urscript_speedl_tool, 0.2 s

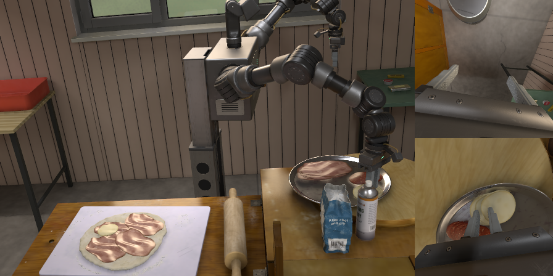R 457 822 1281, -5 100 -5, -77 -7 -64, 19. L 549 670 2164, 0 100 0, 20 0 98, 110. Base. Camera 978, -4 43 90, 100 9 0

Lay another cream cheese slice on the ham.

speedl(in_tool([0.001, 0.022, 0.008, 0.00, 0.00, 0.00]), a=5) # right
rq_move(211) # right
speedl(in_tool([0.000, 0.000, 0.000, 0.00, 0.00, 0.00]), a=5) # left
rq_move(0) # left
set_base([0.000, 0.000, 0.00])
